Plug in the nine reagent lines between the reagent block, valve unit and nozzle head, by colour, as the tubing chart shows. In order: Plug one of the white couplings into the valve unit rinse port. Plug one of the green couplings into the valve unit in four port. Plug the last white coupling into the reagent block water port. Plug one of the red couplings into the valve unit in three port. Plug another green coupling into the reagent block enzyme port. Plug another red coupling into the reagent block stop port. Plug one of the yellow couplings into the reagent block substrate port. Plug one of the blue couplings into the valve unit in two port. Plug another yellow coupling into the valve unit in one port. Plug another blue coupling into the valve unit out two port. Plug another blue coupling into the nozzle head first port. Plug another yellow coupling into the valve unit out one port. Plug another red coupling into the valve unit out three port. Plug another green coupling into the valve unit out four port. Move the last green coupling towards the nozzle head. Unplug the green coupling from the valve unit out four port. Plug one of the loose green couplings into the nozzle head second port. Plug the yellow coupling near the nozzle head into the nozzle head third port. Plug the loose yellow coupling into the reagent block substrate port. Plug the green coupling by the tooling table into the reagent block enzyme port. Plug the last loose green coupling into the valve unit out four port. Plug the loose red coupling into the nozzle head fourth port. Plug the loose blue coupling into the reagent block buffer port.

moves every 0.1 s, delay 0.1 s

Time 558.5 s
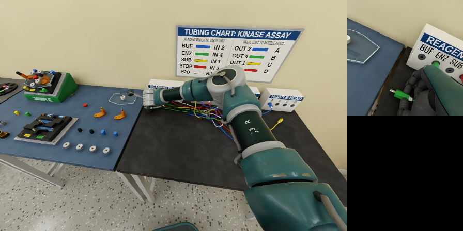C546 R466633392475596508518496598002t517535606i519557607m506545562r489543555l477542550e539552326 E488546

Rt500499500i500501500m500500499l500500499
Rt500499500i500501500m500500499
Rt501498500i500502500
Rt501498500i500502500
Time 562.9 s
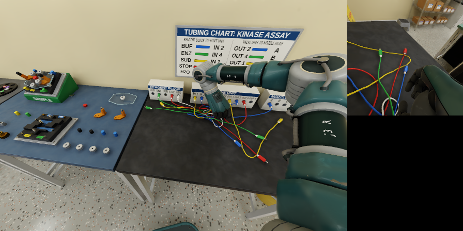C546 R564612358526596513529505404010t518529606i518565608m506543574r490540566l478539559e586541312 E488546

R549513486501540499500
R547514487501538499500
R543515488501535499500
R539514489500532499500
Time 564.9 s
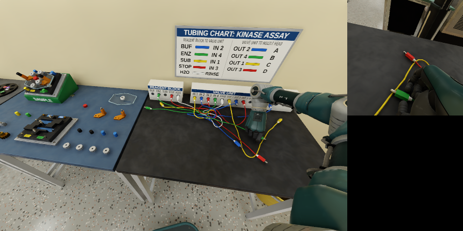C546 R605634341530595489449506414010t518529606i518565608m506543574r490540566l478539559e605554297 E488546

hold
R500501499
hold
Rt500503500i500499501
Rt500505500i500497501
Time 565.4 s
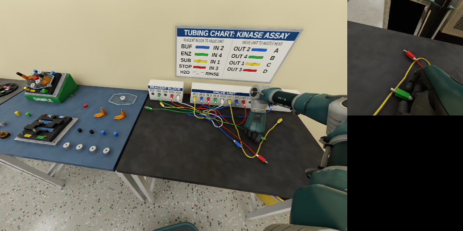C546 R605634342529595489449506414009t518530606i518564607m506543574r490540566l478539559e605554298 E488546

hold
Rt500503500i500497501
R500501499i500496501
Rt500498500i500501501
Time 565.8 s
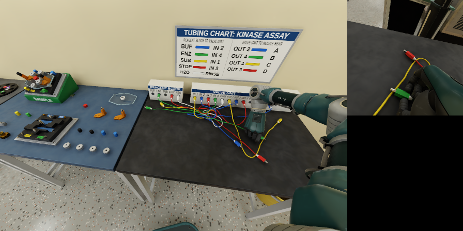C546 R605634342529595489449506414003t518534607i518560607m506543574r490540566l478539559e605554298 E488546

Rt501505496i501495497m500500498r500500498l501501499
Rt501514492i502488494m500500497r500500497l501500497
Rt502519489i503483490m500500497l501500497
Rt502517491i503485492m500500497r500500497l501500497
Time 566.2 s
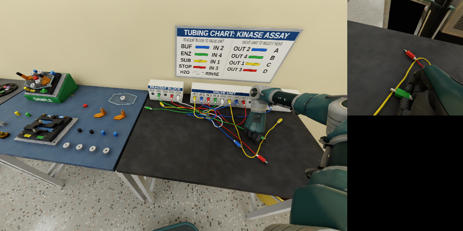C546 R605634341529595489449506414000t518536604i519558605m506543571r490540563l479539557e605554298 E488546

Rt502518491i503483491m500500497r500500497
Rm500500497l500500498
Rm500500497r500500497l500500498
Rt503518489m500500497l500500498
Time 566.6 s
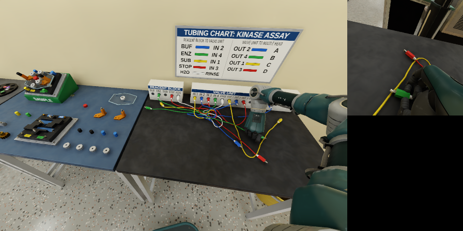C546 R605634341529595489449506414000t517536605i520557606m506543568r490540560l479539554e605554298 E488546

hold
Rm500500497r500501498l500501498
hold
hold
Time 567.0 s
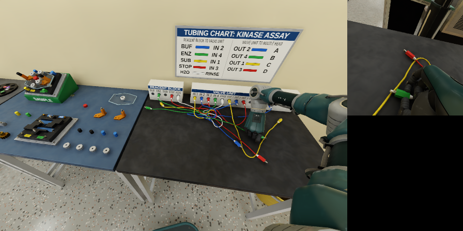C546 R605634342529595489449506414000t517536605i520558606m506543564r490541558l479540552e605554298 E488546

R500495499t504518489m500501499r500501498l500501499
R500489499
R500484500501499499500t503516490i502484490m500501499l500501499
R501482502500498499500t503512493i502488493m500501498r499501499l500501499
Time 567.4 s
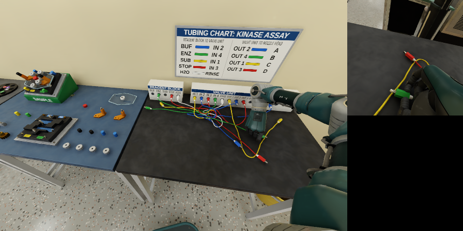C546 R606631342530595490449507414000t517536605i520558606m506544563r490542556l478541551e605552296 E488546

R504483508499496498500t502507497i500492496
R507486515498494496500t502507497i501493497r499501499
R508488519497493494500
R509489520497492494500m500500501r500501500
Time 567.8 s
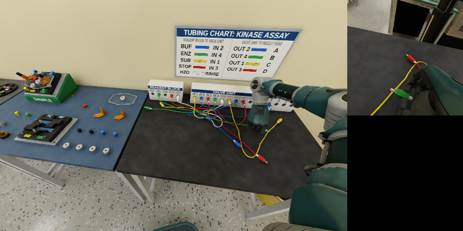C546 R609625348535593490457507410001t518535606i519558607m506545561r489543555l478542550e600551302 E488546

R509490518498493495500t502509495i502492496
R507491514499494496500i501493496
R504494508499496497500t501508496
hold
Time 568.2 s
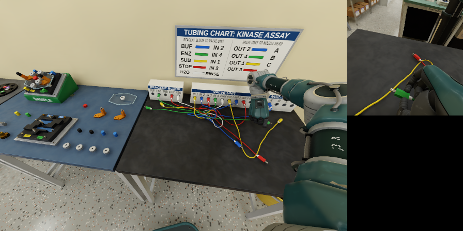C546 R612621354541591491465506407001t518535606i519558606m506545562r490543556l478542550e594552307 E488546

hold
hold
hold
hold
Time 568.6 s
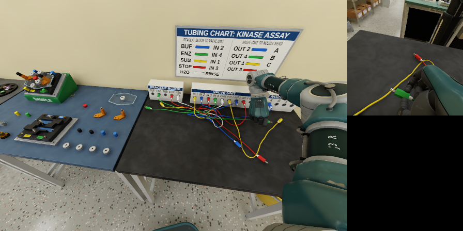C546 R612621354541591491465506406001t518535606i519558606m506545562r490543556l478542550e593552308 E488546

hold
hold
R499499497
R501498497
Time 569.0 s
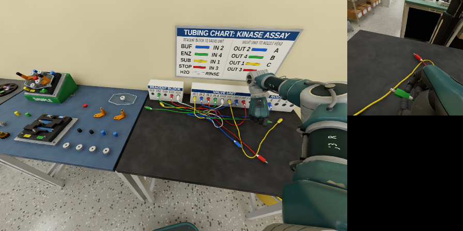C546 R612621354541591491465506406001t518535606i519558606m506545562r490543556l478542550e594552307 E488546

R504498496
R505499496
R505499496
R504498496
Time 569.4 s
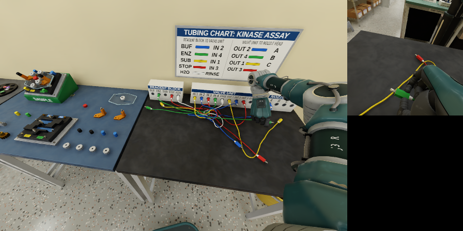C546 R615621353541591491465506406001t518535606i519558606m506545562r490543556l478542550e595551307 E488546

R505498496
R505499497
R505499497
R505498496501500500500
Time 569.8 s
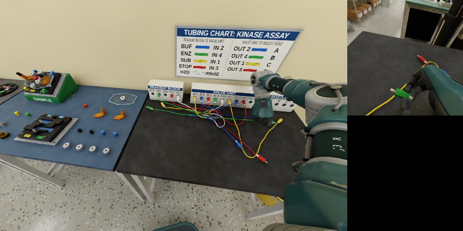C546 R617621353541591491465506406001t518535606i519558606m506545562r490543556l478542550e596551306 E488546

R505498496
R505498496
R505499496
R505499496t502509495i502491495l500500501
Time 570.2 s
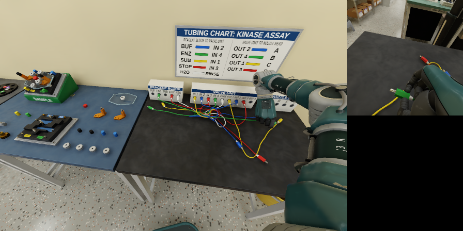C546 R619621352541591491465507407001t518535606i519558606m506545562r490543556l478542550e597551305 E488546

R505499496t502512494i502489494
R505498496t503514492i503487492
R505498496t503516491i503486491l501500500
R505498495t503518490i503484490
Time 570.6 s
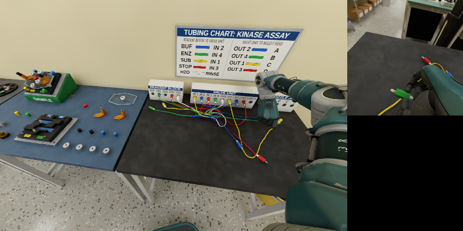C546 R621620351541591492465507407001t517535605i519557606m506545562r490543556l478542551e598551304 E488546

R506499495t503519489
R507499496t504520489i504482489
R507499496
R499499498
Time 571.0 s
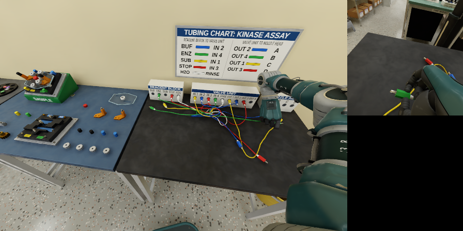C546 R624620350541591492465507407000t516536605i519557606m506545562r490543556l478542551e599551303 E488546

hold
hold
hold
hold
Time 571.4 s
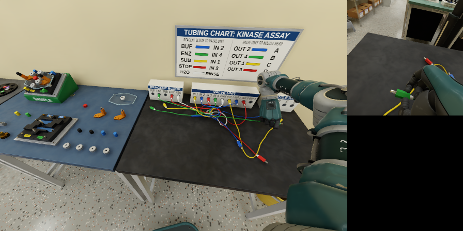C546 R623620350541591491465507407000t516536605i519557606m506545562r490543556l478542551e599551303 E488546

hold
hold
R501499497
R504499496
R506499496
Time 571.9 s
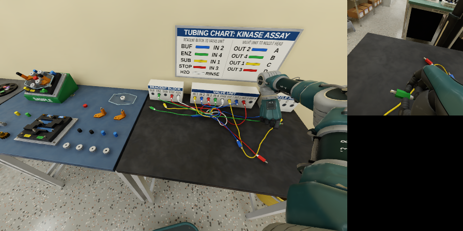C546 R623620350541591491465507407000t516536605i519557606m506545562r490543556l478542551e599551303 E488546

R506499496
R506499495
R507499495
R508499495
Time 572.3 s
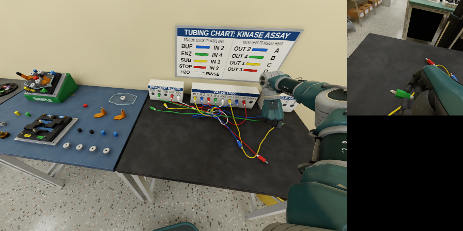C546 R625620349541591492465507406000t516536605i519557606m506545562r490543556l478542551e600551302 E488546

R508499495
R508499494
R498499498
hold
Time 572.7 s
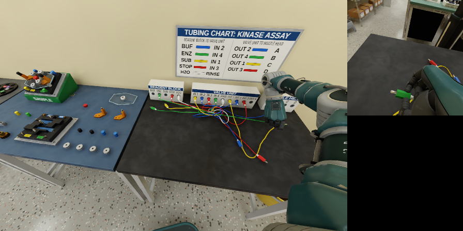C546 R626620349541591492465507407000t516536605i519557606m506545562r490543556l478542551e600551302 E488546

hold
hold
hold
hold
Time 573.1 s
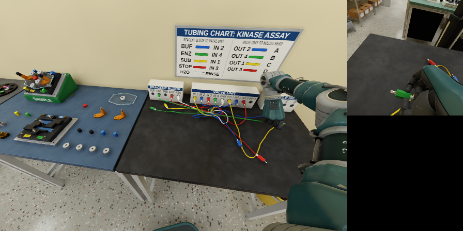C546 R626620349541591492465507406000t516536605i519557606m506545562r490543556l478542551e600551302 E488546

R499500497
R491500496499502500500t506519489
R481499495499504500500
R473498494499506499500
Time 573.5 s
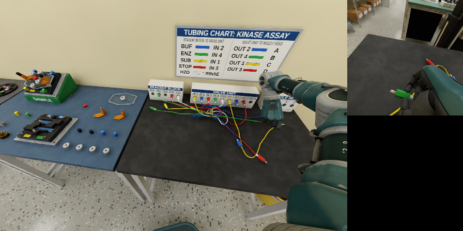C546 R622620349541590489463506407000t517536605i519557606m506545562r490543556l478542551e599551302 E488546

R469498491500508499500
R468498483500512499500t504518491i504484490
R468498474500515500500t504518490i504483489
R468497469499518500500t504520489
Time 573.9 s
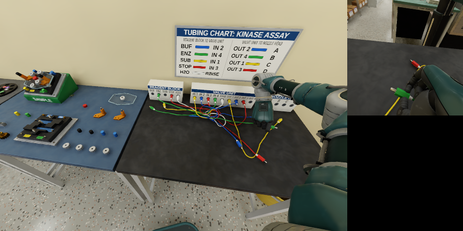C546 R609620342541590483449507415000t519536606i519557606m506545562r490543556l478542551e604550298 E488546

R469497466499519500500
R469498465500519500500
R469498465500519500500
R467498467500519500500
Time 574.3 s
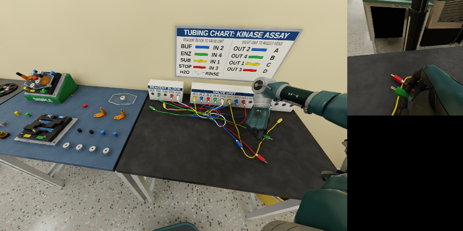C546 R596619328535589472428507431000t520536606i519557606m506545562r490543556l478542551e612551287 E488546

R464498471500517501500e512501479
R461499475500515501500
R459499478499513501500
R458499480499513501500
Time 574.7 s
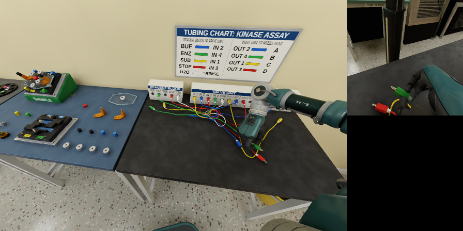C546 R580618317528589464414507449000t520536606i519557606m506545562r490543556l478542551e616551280 E488546

R458499481500512501500t501519489i504482488
R459500482501512501500
R460501484501512501500
R462501488501511501500
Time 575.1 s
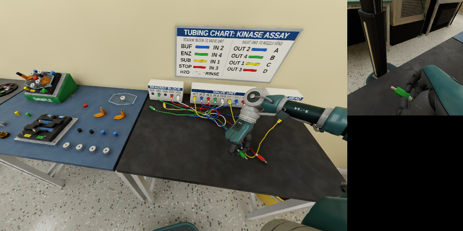C546 R563619310522589460407507464000t520536606i519557606m506545562r490543556l478542551e618553278 E488546

R464501491501510501500
R469501493501508501500
R475501494501507501500e498497503
R485501496
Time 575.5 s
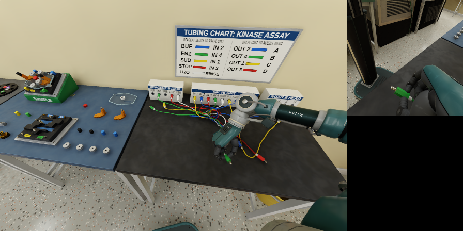C546 R550620307516590459403506476000t520536606i519557606m506545562r490543556l478542551e617552279 E488546

Rt501517490i503484489
Rt501513493i503487492
Rt500508496i502491495m500500499r500500499l500500499
Rt500508497
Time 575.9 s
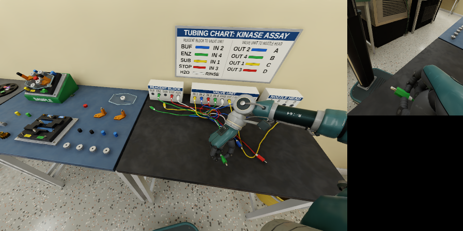C546 R549620307515590459403506477001t519535606i519557606m506545562r490543556l478542550e617552280 E488546

hold
Ri500491495m500500501l500500501
hold
hold
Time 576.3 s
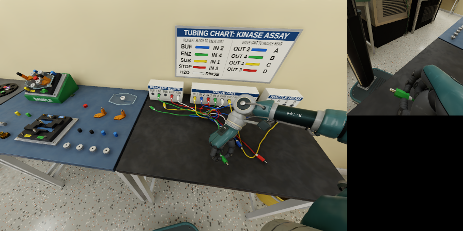C546 R549620307515590459403506477002t518534607i519557606m506545562r490543555l477542550e617552280 E488546

hold
R499499496
R499499494
R499499493
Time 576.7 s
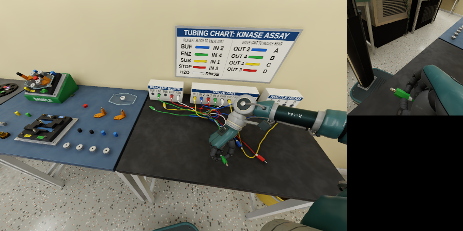C546 R549620306515590459403506477002t518534607i519557606m506545563r490543555l477542551e617552279 E488546

R499499493
R499499493t502510495i502492496r500500501l501500500
R499500493
R499500493
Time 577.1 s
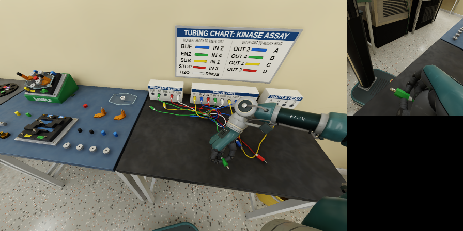C546 R549620303515590459403506477002t519534607i520557607m506545563r490543556l478542551e618553277 E488546

R499499493
R499499493501500500500
R499499492
R499499493
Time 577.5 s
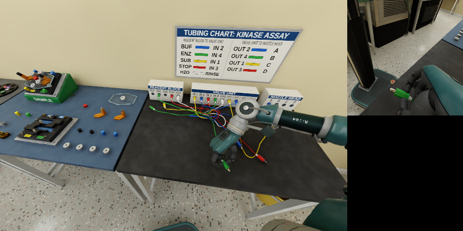C546 R549620301515590460403506477002t519534607i520557607m506545563r490543556l478542551e619554275 E488546

R499499493
R499500493
R499500493
R499499493
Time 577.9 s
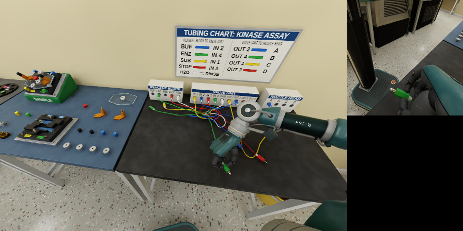C546 R548620298515590460403506477002t519534607i520557607m506545563r490543556l478542551e620554273 E488546

R499499492
R499499492
R499499493
R499499493
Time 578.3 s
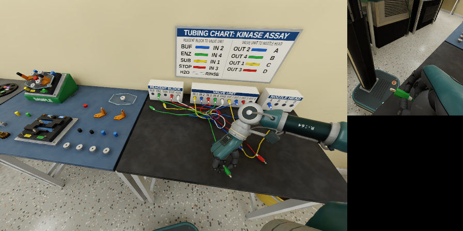C546 R548619296515590460403506477002t519534607i520557607m506545563r490543556l478542551e621555271 E488546

R499500492
R499500492501500500500t501512493i500490494
R499499492t502515492i501488493
R499499492t502518490i503486492
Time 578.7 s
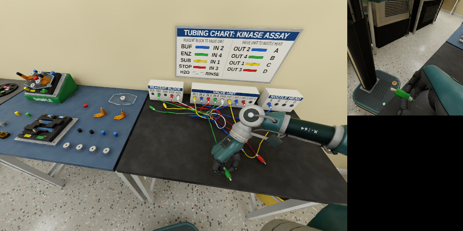C546 R548619293515591460403506477001t518535607i519557606m506545563r490543556l478542551e621555268 E488546

R499499492t503519488i504484490
R500499491t503521487i503483488
R500499491
R499500491i504483489
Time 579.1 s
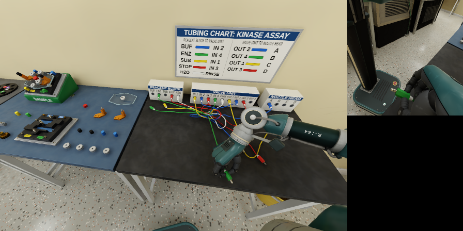C546 R548619291515591460403506477000t518536606i519557606m506545563r490543556l478542551e622556266 E488546

R499500499t504520488
hold
hold
hold
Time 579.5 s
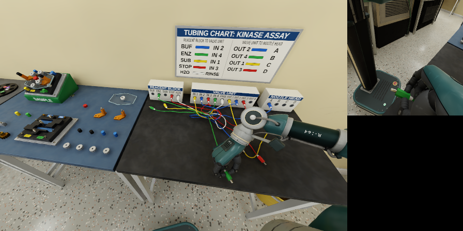C546 R548619291515590460403506477000t518536606i519557606m506545563r490543556l478542551e622556267 E488546

hold
hold
hold
R499500495
R499499493
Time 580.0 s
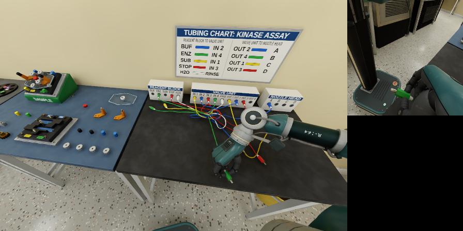C546 R548619291515591460403506477000t518536606i519557606m506545563r490543556l478542551e622556266 E488546

R499499492
R499499491
R499500490
R499499490
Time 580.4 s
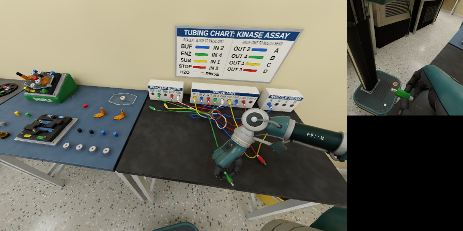C546 R548619289515591460403506477000t518536606i519557606m506545563r490543556l478542551e623557264 E488546

R499499490
R499499490
R499500490
R499500499
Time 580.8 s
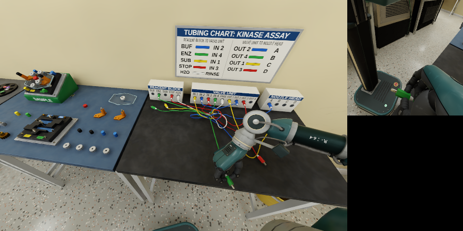C546 R548619287515591460403506477000t517536606i519557606m506545563r490543556l478542551e623557263 E488546

hold
hold
hold
hold
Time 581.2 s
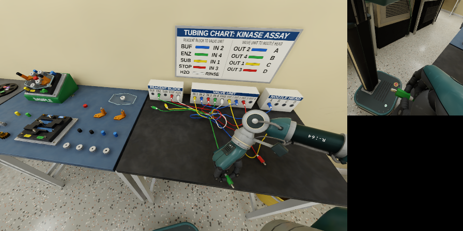C546 R548619288515590460403506477000t518536606i519557606m506545563r490543556l478542551e623557264 E488546

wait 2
R500500496
R500500494
R500499492501499500500
R499499491
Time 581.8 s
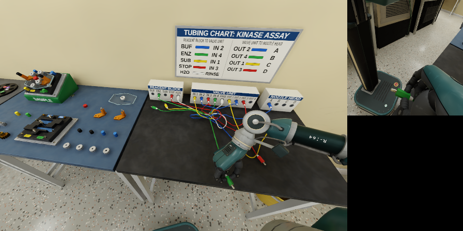C546 R548619287515591461403506477000t518536606i519557606m506545563r490543556l478542551e623557263 E488546

R499499490
R499500490
R500500490
R500499490
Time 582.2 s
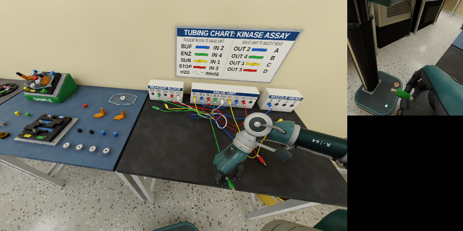C546 R548619284515591461403506477000t518536606i519557606m506545563r490543556l478542551e624558261 E488546

R499499490
R499500491501500500500
R499500491
R499499491
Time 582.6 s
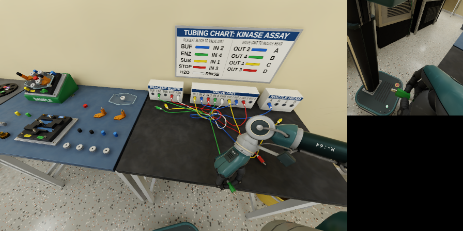C546 R548619282515591462403506477000t518536606i519557606m506545563r490543556l478542551e624558258 E488546

R499499491
R499500492
R500500492
R500499491
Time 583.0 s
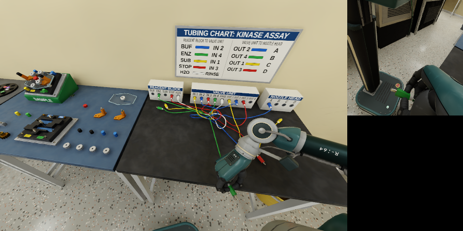C546 R548619280515591461403506477000t518536606i519557606m506545563r490543556l478542551e625559256 E488546

R499499491
R499500491
R499500492
R499499492
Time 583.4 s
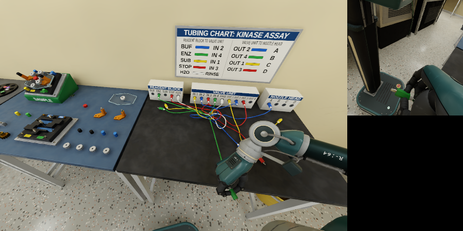C546 R548619277515591462403506477000t518536606i519557606m506545563r490543556l478542551e625559254 E488546

R499499492501500500500
R499499491
R499499491
R499500491
